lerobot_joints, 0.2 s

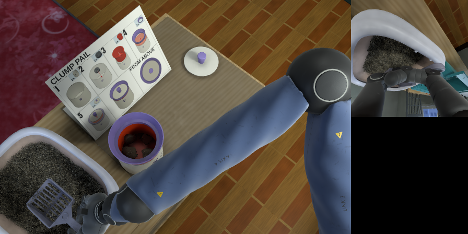R joints 129 22 -120 122 -36 -2 54, 705 115 180, 36 44 -82, -73 68 4, 0, tips 0 -2 164, 15 -27 117, -15 32 178. Torso joints 532. Base. Camera 444 -28 1173, 30 -26 -92, -65 -76 0
{"j1.pos": 129.4, "j2.pos": 22.2, "j3.pos": -120.1, "j4.pos": 121.6, "j5.pos": -36.3, "j6.pos": -2.2, "j7.pos": 54.3, "grip.pos": 0, "thumb_x.pos": 0.0, "thumb_y.pos": -2.0, "thumb_z.pos": 164.0, "index_x.pos": 15.2, "index_y.pos": -26.6, "index_z.pos": 116.8, "middle_x.pos": -15.2, "middle_y.pos": 32.3, "middle_z.pos": 178.3, "t1.pos": 531.6, "forward.pos": 0.0, "left.pos": 0.0, "turn_left.pos": 0.0}

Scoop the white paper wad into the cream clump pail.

{"j1.pos": 129.4, "j2.pos": 22.2, "j3.pos": -120.1, "j4.pos": 121.6, "j5.pos": -36.3, "j6.pos": -2.2, "j7.pos": 54.3, "grip.pos": 0, "thumb_x.pos": 0.0, "thumb_y.pos": 2.8, "thumb_z.pos": 162.0, "index_x.pos": 15.2, "index_y.pos": -27.0, "index_z.pos": 116.0, "middle_x.pos": -15.2, "middle_y.pos": 16.5, "middle_z.pos": 173.2, "t1.pos": 531.7, "forward.pos": 0.0, "left.pos": 0.2, "turn_left.pos": 0.0}
